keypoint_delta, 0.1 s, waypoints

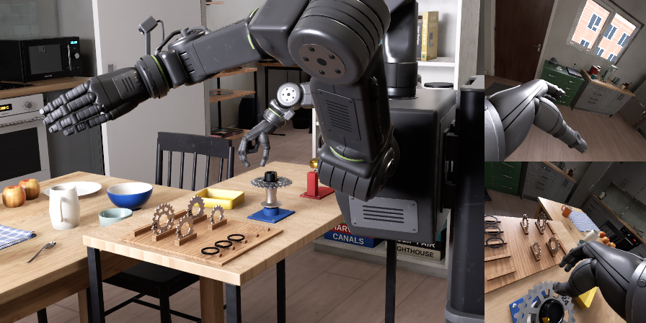R 24 416 1739, -2 99 -13, -100 -2 2, 27, tips 13 19 104, 20 59 105, 5 59 105, -8 34 55, -18 33 50. L -258 143 970, -83 45 33, 37 0 93, 81, tips 13 10 103, 18 -89 104, 3 -89 105, -11 -90 102, -24 -88 86. Base. Camera 567, -1 23 97, 100 3 0

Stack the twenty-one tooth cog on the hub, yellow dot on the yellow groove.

R411505470456483435473481460t500503500i499496499m500497500r500500500l500500499 L500500500500500499500500499 B500500500
